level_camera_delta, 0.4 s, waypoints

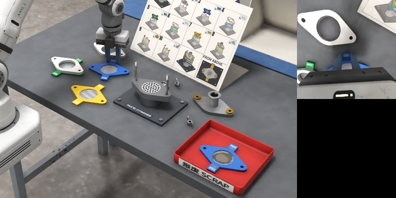R -109 963 1555, 0 100 0, 98 0 -22, 25. Base. Camera 978, 1 59 81, 100 -2 0

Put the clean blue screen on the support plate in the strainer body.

R565375423500523500476 B500500500
